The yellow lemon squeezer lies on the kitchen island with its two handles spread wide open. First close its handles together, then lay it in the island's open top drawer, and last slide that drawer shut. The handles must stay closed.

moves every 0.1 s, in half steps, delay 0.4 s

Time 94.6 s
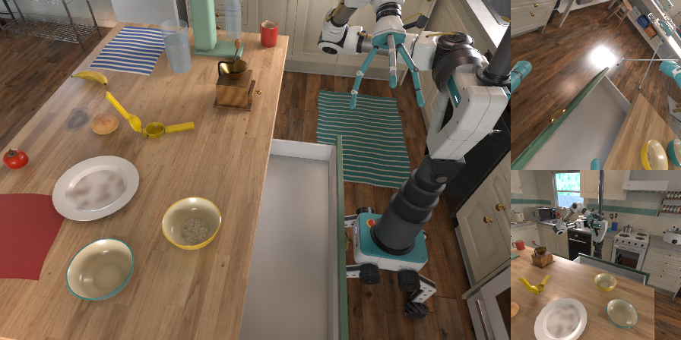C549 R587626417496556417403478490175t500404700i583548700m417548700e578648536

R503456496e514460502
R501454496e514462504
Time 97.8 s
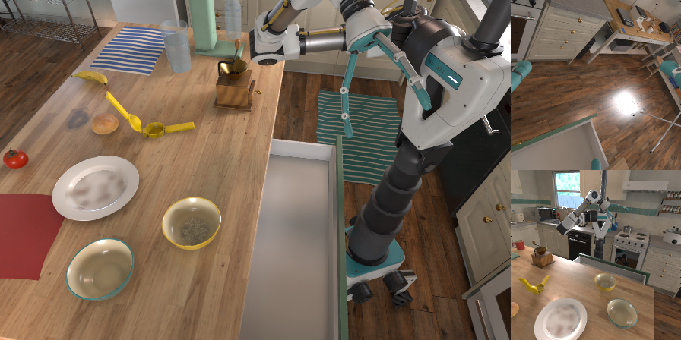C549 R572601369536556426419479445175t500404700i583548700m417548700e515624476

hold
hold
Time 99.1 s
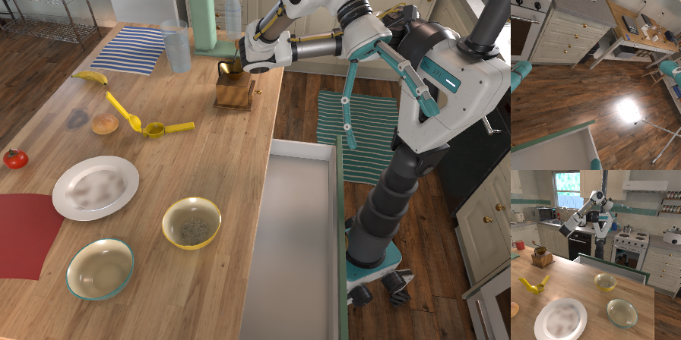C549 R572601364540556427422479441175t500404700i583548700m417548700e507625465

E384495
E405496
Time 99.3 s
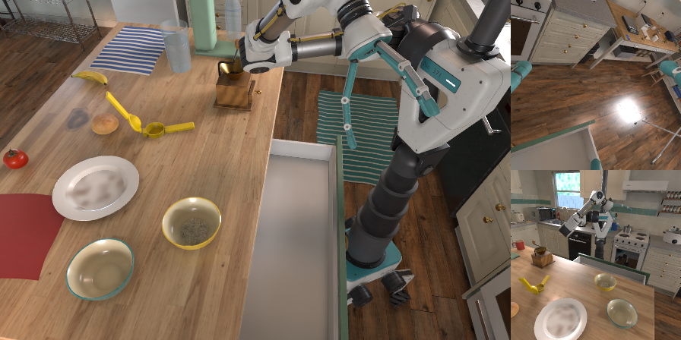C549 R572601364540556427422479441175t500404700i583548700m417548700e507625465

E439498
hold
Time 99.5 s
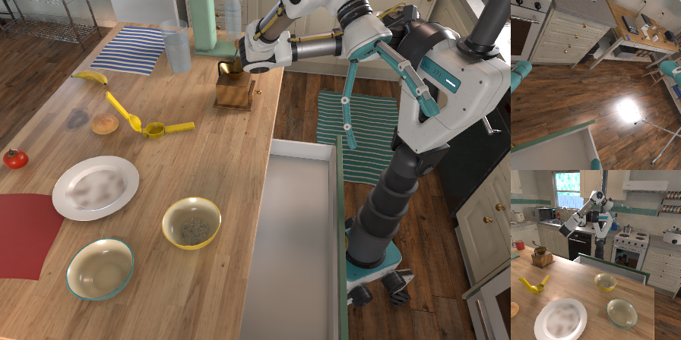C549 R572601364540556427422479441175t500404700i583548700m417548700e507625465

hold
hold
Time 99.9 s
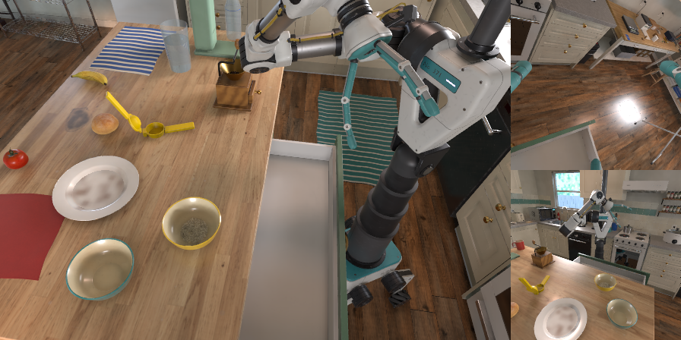C549 R572601364540556427422479441175t500404700i583548700m417548700e507625465

hold
R494500504502502500500t500502500i498499500m502499500
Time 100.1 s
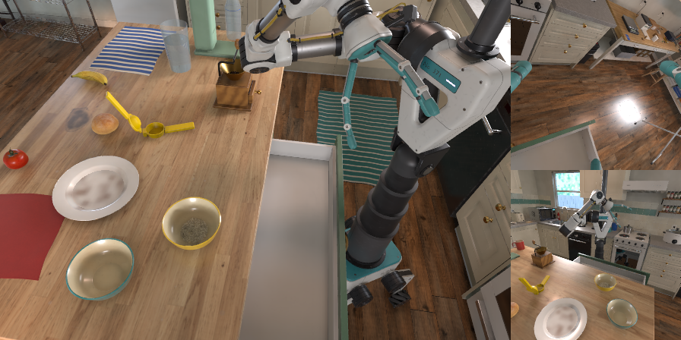C549 R572601364540556427422479441175t500404700i583548700m417548700e507625465

R482504511506506498500t500508500i493496500m507496500
R459508521514510498500t500512500i490494500m510494500
R437514532520516495500t500511500i490495500m510495500
R415518543524522495500t500511500i491495500m509495500
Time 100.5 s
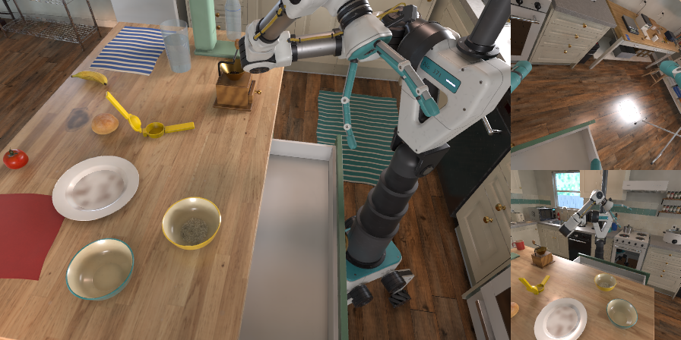C549 R572601364540556427422479441175t500404700i583548700m417548700e507625465

R402522551528526495500t500511500i491495500m509495500
R392522557530530495500t500511500i491494500m509494500
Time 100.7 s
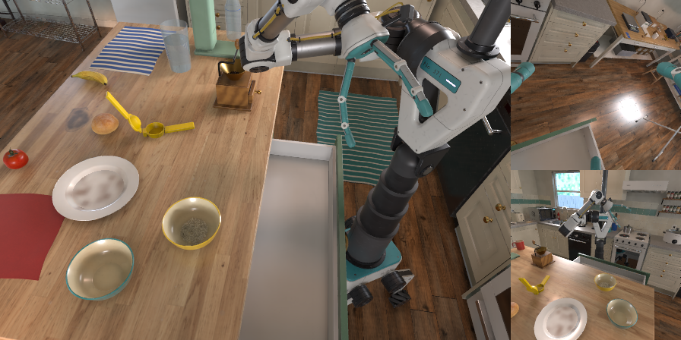C549 R570602365539557428421480442167t500410700i578545700m422545700e507625466

R388524558530532495500t500511500i491494500m509494500
R388526558530534495500t500511500i491494500m509494500
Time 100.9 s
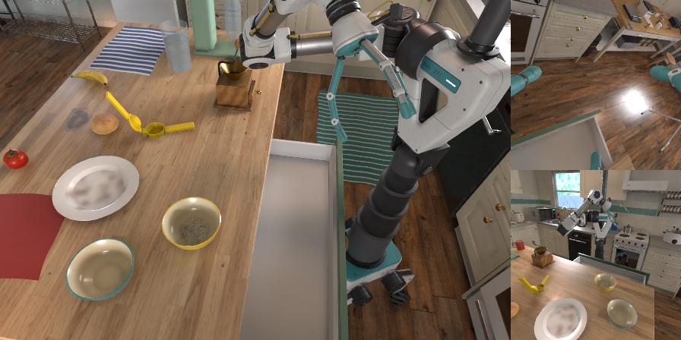C549 R563603368536561430418485445151t500418700i571541700m429541700e507624470

R388526558530534495500t500511500i490495500m510495500
R388524558528534497500t500511500i490495500m510495500
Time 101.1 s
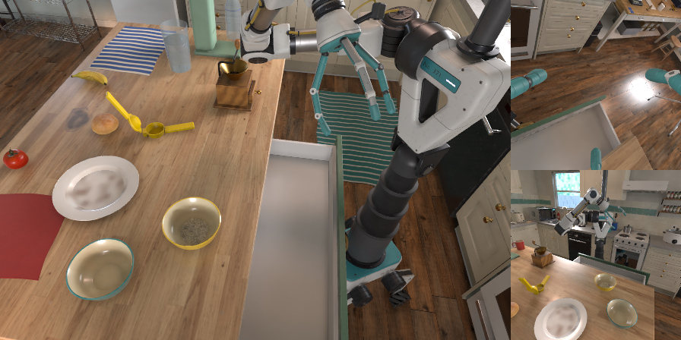C549 R554606373532566432414491451137t500426700i565538700m435538700e507623476

R388524558526536497500t500511500i490495500m510495500
R388526558526538499500t500511500i490494500m510494500
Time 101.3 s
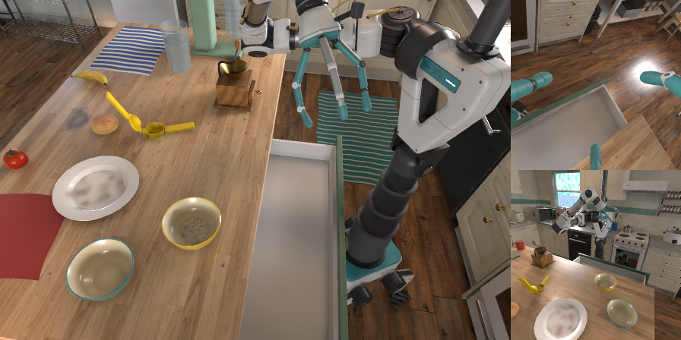C549 R544608379527571435409497459122t500433700i559534700m441534700e508622482

R388526558524538499500t500512500i490494500m510494500
R388524558524538501500t500512500i490494500m510494500e516464558
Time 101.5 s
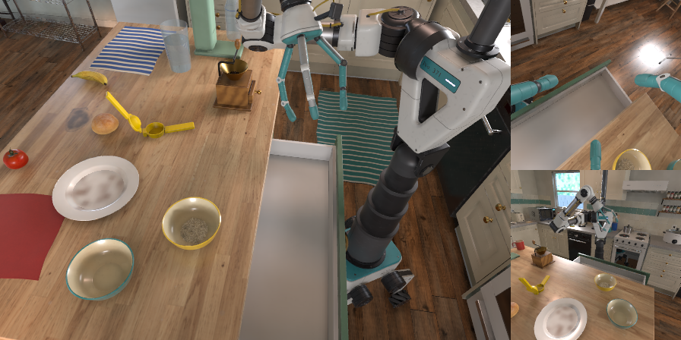C549 R533611384522576439405501468107t500441700i553530700m447530700e509620487

R388526558522538501500t500501500i496498500m504498500e518460557
R388524558520540503500t500511498i486492498m514492498
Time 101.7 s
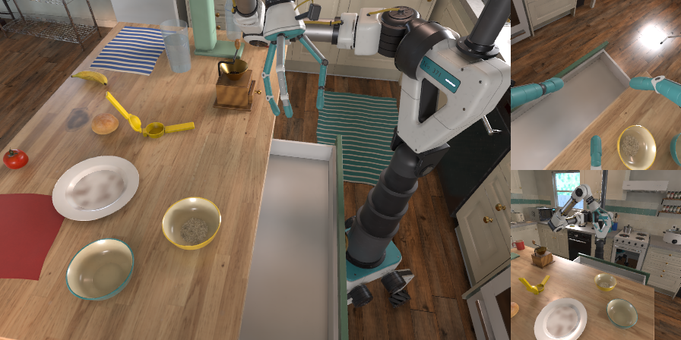C549 R523614390517580443403505478093t500448700i546527700m454527700e510618492

R388526558518540503500t500503500i498499500m502499500
R388528558518542505500t500504499i495497499m505497499
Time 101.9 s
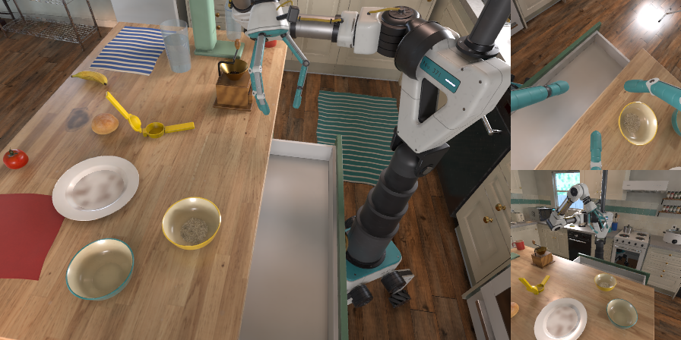C549 R513616395511584447401506490077t500456700i540523700m460523700e511617495

R388528558516542505500t500498501i502501501m498501501
R388526558514542508500
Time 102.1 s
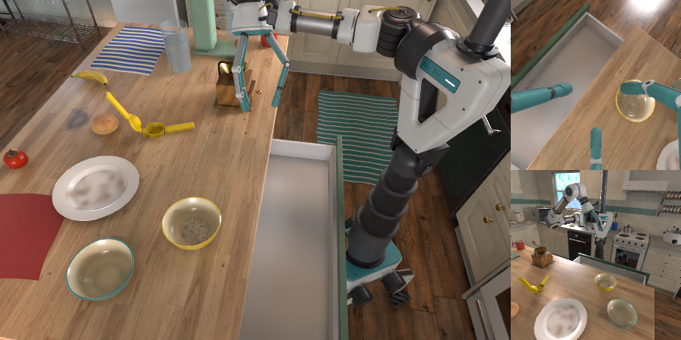C549 R503619400505588452400507501071t500458700i536521700m464521700e512613500

R390526557514542508500
R388526556512542510500
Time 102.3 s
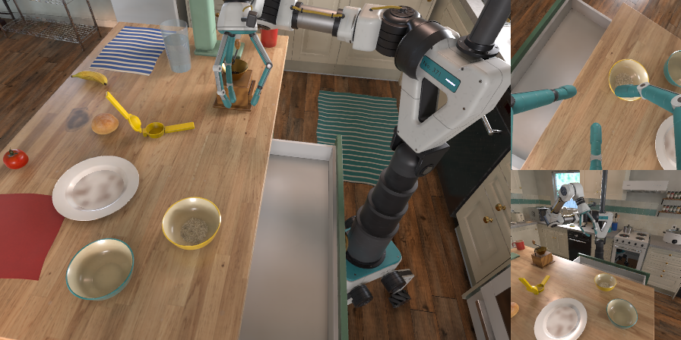C549 R492622406499590456401506513059t500464699i531518699m469518699e513611503

R388526556512542510500
R388528558510542512500
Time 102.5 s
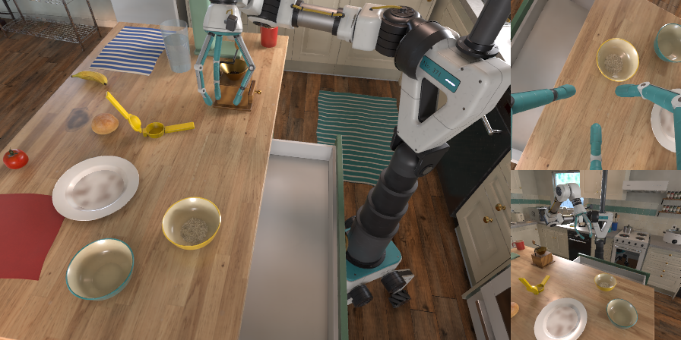C549 R482624411493592461403504526059t500464699i531518699m469518699e514610505

R388526558508542512500
R388528558508542514500
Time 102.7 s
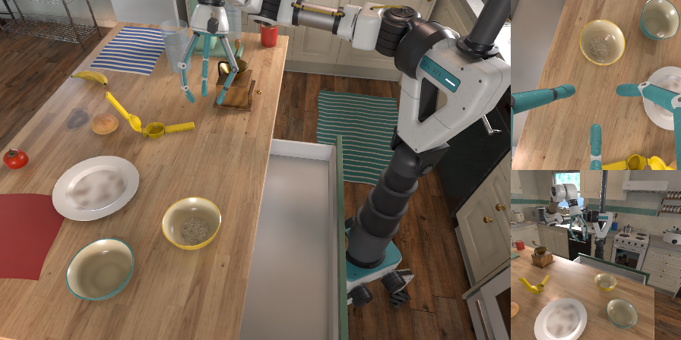C549 R472627417487593466407501537060t500463700i532518700m468518700e514609506

R388528556506542514500
R390528555504542516500
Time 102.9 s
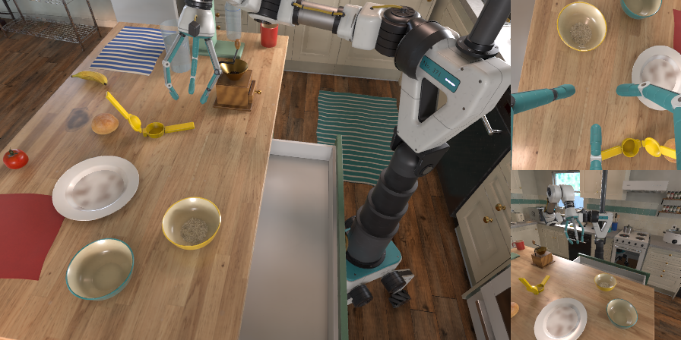C549 R461629422481594471413497549060t500463700i532518700m468518700e515609507

R390528555505542518500
R390528557503542518500
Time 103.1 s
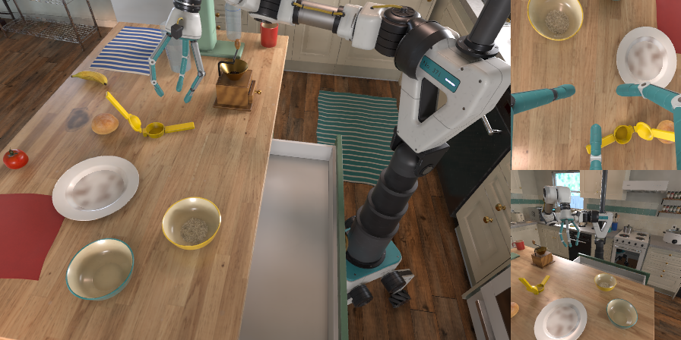C549 R451632428475594476419493559060t500463700i532518700m468518700e515608507

R388528558503542518500
R388528558501540520500
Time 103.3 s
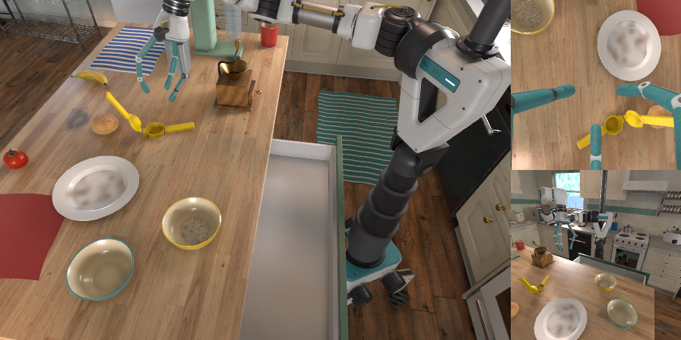C549 R441635433469593482428489568060t500463700i532518700m468518700e515608507

R390528555499538520500
R400526551499536520500
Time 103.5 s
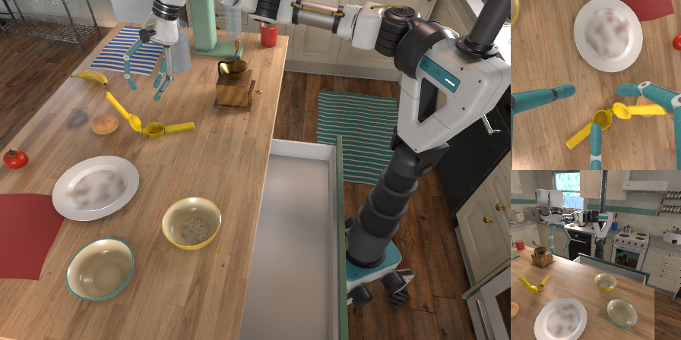C549 R430637438463592487437485577060t500463700i532518700m468518700e514608506

R413522545499532518500
R437516532499522516500
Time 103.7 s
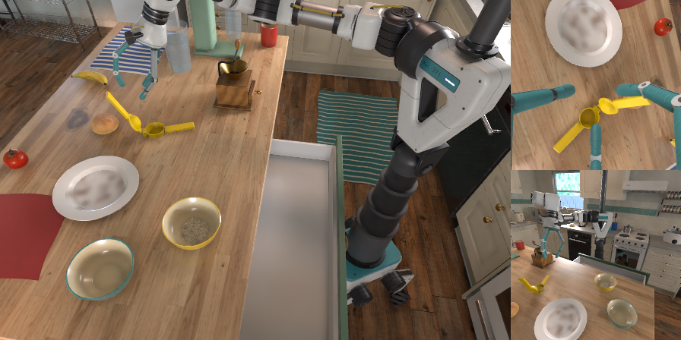C549 R420640444457590492448482584060t500463700i532518700m468518700e514608505

R459510521498514512500
R480504513
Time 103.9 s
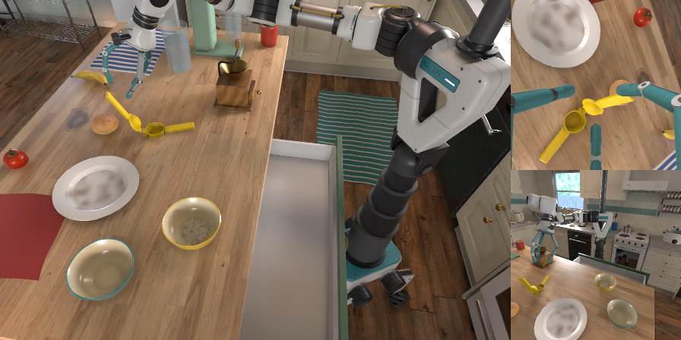C549 R410642449452588497459480589060t500463700i532518700m468518700e513608503

R494500504500504504500
hold
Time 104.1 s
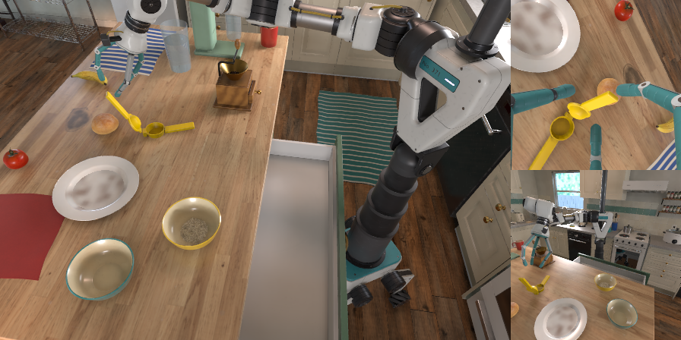C549 R402644453448585501468479592060t500463700i532518700m468518700e512608500

hold
R504496498
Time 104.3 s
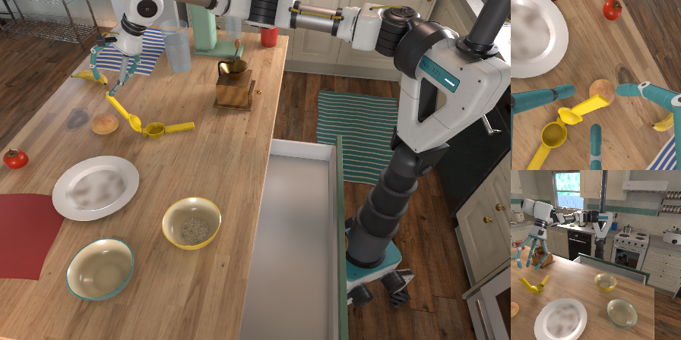C549 R398645456445584503472478594060t500463700i532518700m468518700e512609499

hold
hold
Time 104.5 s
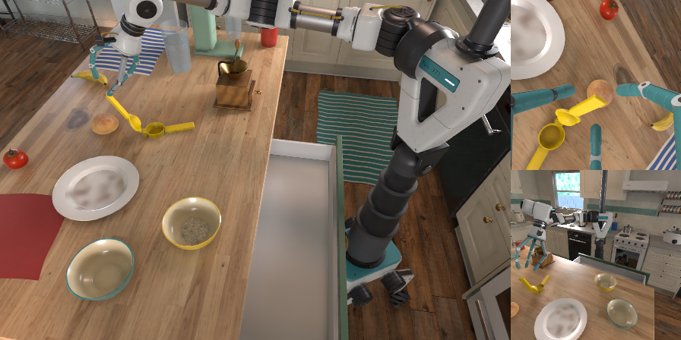C549 R397646456444583504473478594060t500463700i532518700m468518700e512609499

hold
R506492496
hold
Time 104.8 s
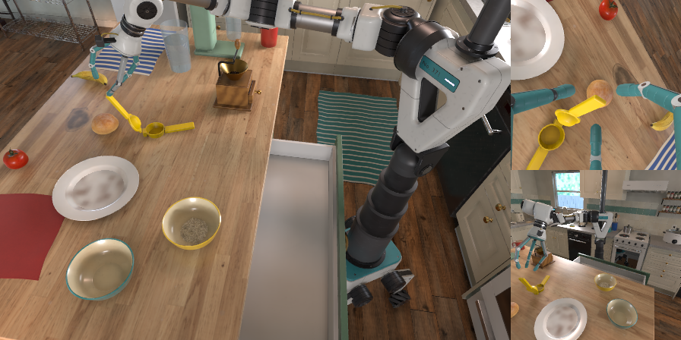C549 R397646456444583504474478594060t500463700i532518700m468518700e512609499

R506492496
hold
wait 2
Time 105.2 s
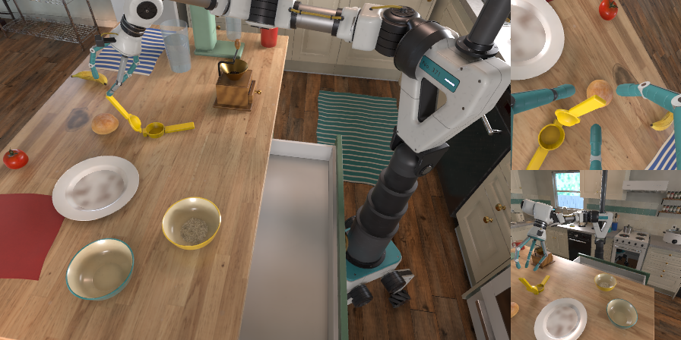C549 R398645456444583504474478594060t500463700i532518700m468518700e512609499

R500500502498502498500
R496504504496504496500
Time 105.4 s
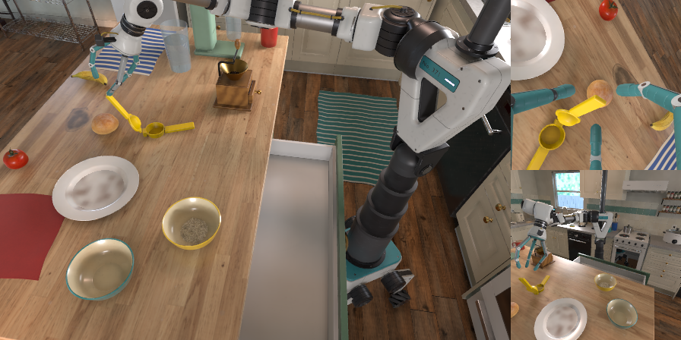C549 R398645456444583504474478594060t500463700i532518700m468518700e512609499

R490516506496508494500
R484528504496508492500
R482546505496508492500
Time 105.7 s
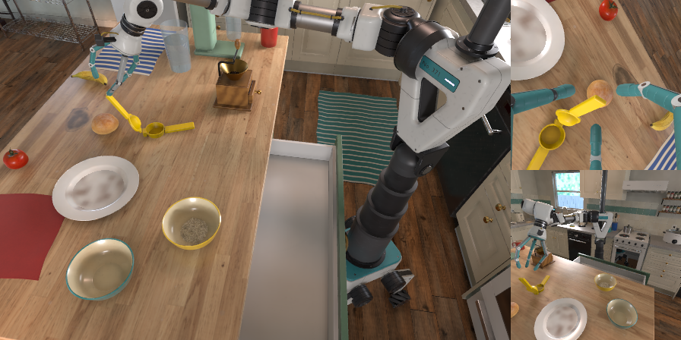C549 R398645456444583504474478594060t500463700i532518700m468518700e512609499

R484560502
R492570500498504498500
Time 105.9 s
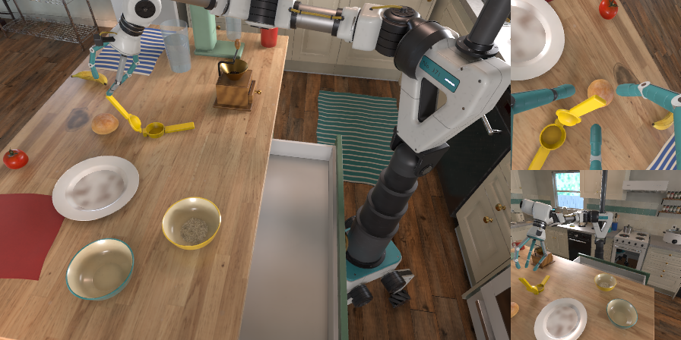C549 R397646456445584503475480595060t500463700i532518700m468518700e511609498

R500570500
R514560502
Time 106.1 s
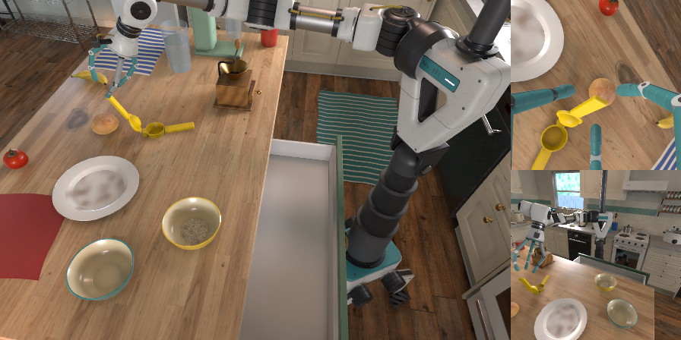C549 R395649457448585504477482595060t500463700i532518700m468518700e511609496

R526546505
R540526511
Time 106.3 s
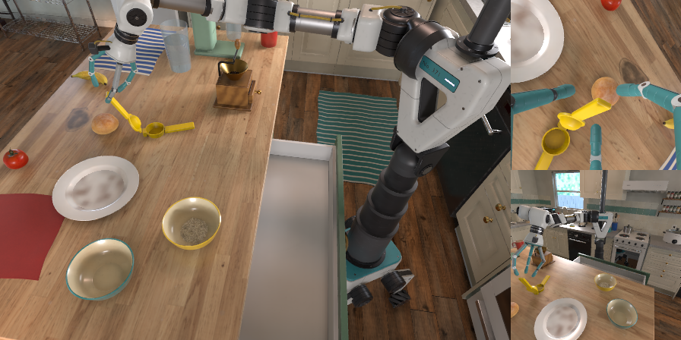C549 R394655457449586504478483596060t500463700i532518700m468518700e510610494

R552508512502500500500
R563494516
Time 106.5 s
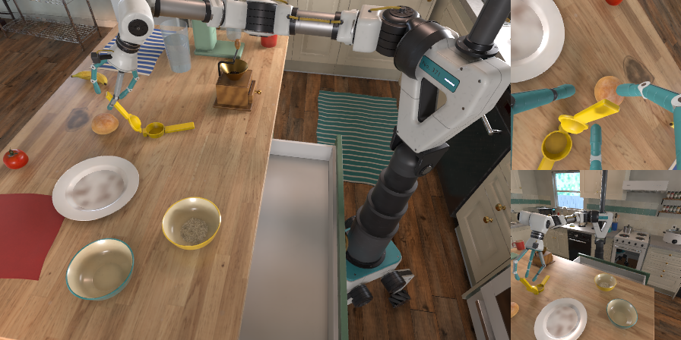C549 R394661457449586504478483596060t500463700i532518700m468518700e510613494

R569484516504500500500
R573484518
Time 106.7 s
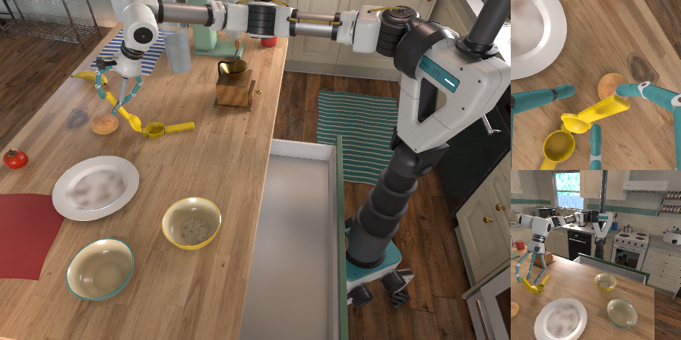C549 R396665458449586504479483596060t500463700i532518700m468518700e511615496

R577490518504502498500
R583498519506502498500
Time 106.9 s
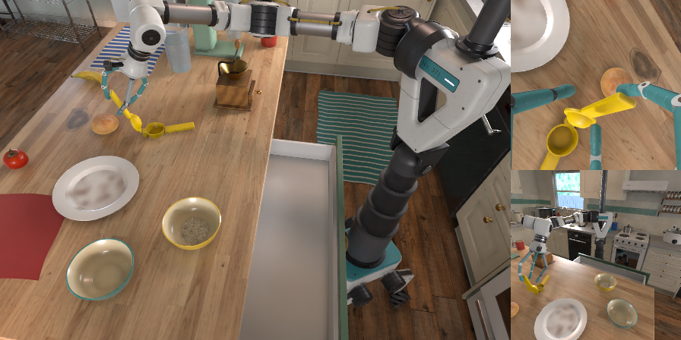C549 R400666459449586504479482596060t500463700i532518700m468518700e513617501

R587508519506502498500
R591520521508502498500
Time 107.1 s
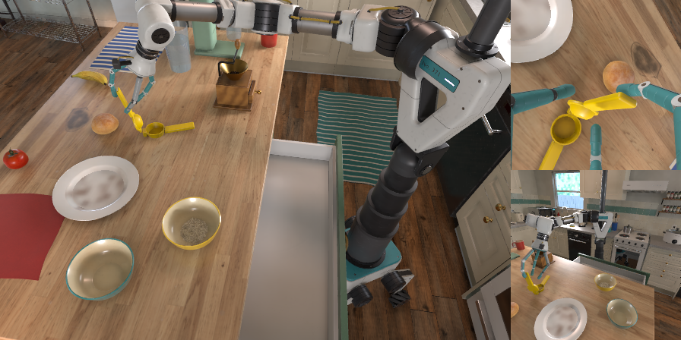C549 R406665460449586505479481596060t500463700i532518700m468518700e515617506

R593534521508502498500
R589548521510502500500
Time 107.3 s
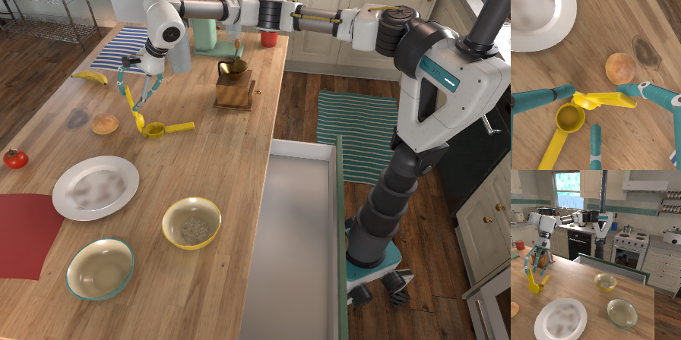C549 R412664462449586506479481596060t500463700i532518700m468518700e517618512

R583560519510502500500
R571570516510502498500
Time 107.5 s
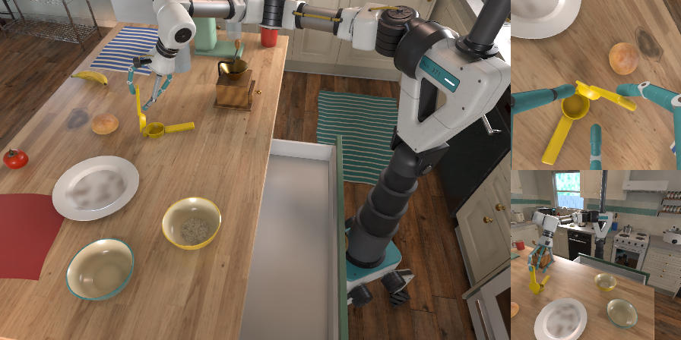C549 R419665464449586508480479596060t500463700i532518700m468518700e520618517

R558578512508502498500
R546580509508502498500
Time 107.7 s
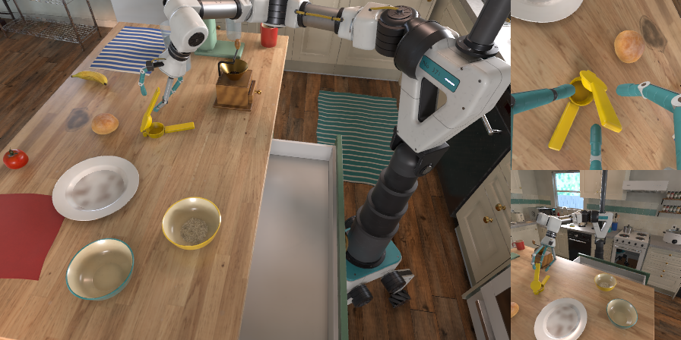C549 R427668466449585511480476595061t500463700i532518700m468518700e523619522

R536578505506502500500
R528568503506502500500
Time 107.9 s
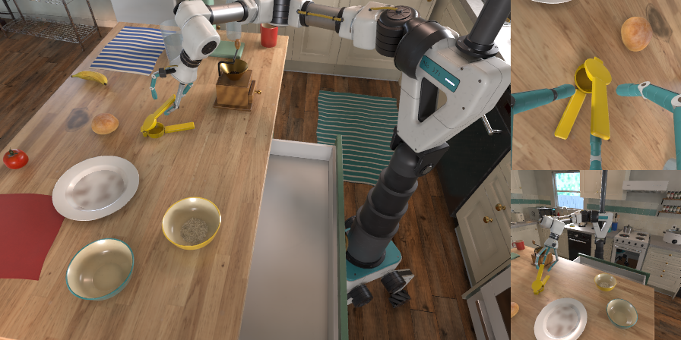C549 R434674468449585514481473594061t500463700i532518700m468518700e527620526

R522558503
R518544501
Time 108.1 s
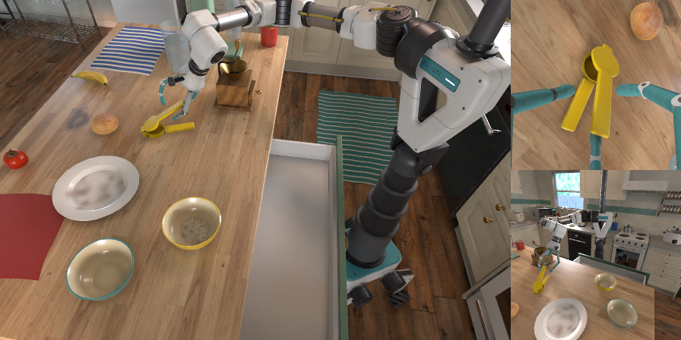C549 R438681469450585516481471594061t500463700i532518700m468518700e529621528

R518534501
R516522503
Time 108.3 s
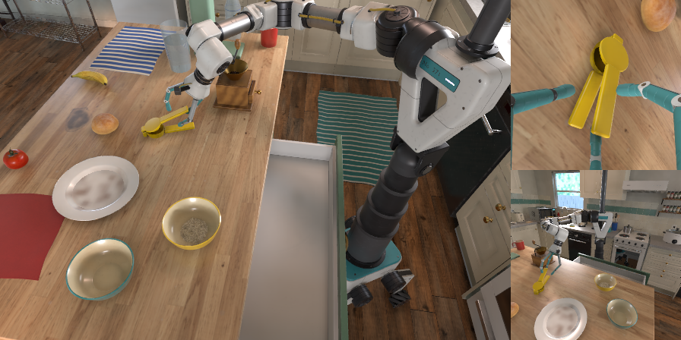C549 R441688470450585518482469593061t500463700i532518700m468518700e530623529

R516514503
R516508503
